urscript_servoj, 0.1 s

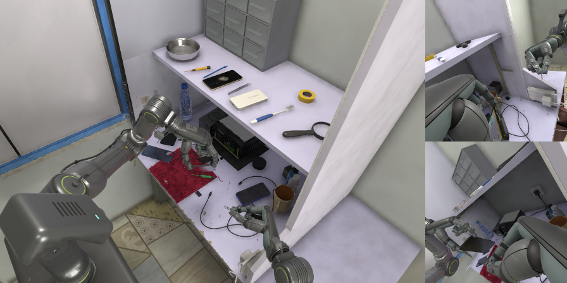R joints 29 10 131 71 -86 66, 487 -15 332, -36 89 -27, 93 37 -2, 0, tips 18 48 148, 20 61 150, 7 52 81, -12 49 72, -26 48 66. L joints 46 41 133 80 -102 36, 512 190 347, -5 -30 -95, -78 61 -15, 45, tips 18 -14 148, 20 -98 149, 8 -54 74, -12 -51 67, -26 -50 61. Torso joints 681. Camera 116 -314 1131, 46 52 -72, 77 -63 3
servoj([0.5113, 0.1797, 2.2912, 1.2400, -1.4986, 1.1493]) # right
rq_move(255) # right
set_thumb([0.018, 0.048, 0.148]) # right
set_index([0.020, 0.061, 0.150]) # right
set_middle([0.007, 0.052, 0.081]) # right
set_ring([-0.012, 0.049, 0.072]) # right
set_little([-0.026, 0.048, 0.066]) # right
servoj([0.7993, 0.7212, 2.3189, 1.3938, -1.7730, 0.6330]) # left
rq_move(155) # left
set_thumb([0.018, -0.014, 0.148]) # left
set_index([0.020, -0.098, 0.149]) # left
set_middle([0.008, -0.054, 0.074]) # left
set_ring([-0.012, -0.051, 0.067]) # left
set_little([-0.026, -0.050, 0.061]) # left
set_torso([0.681])

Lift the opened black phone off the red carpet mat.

set_thumb([0.019, 0.053, 0.147]) # right
set_index([0.021, 0.057, 0.148]) # right
set_little([-0.025, 0.047, 0.067]) # right
servoj([0.8877, 0.6658, 2.3161, 1.5331, -1.7463, 0.6046]) # left
rq_move(190) # left
set_thumb([0.023, -0.057, 0.137]) # left
set_index([0.023, -0.054, 0.138]) # left
set_middle([0.008, -0.053, 0.075]) # left
set_ring([-0.013, -0.051, 0.067]) # left
set_little([-0.026, -0.050, 0.060]) # left
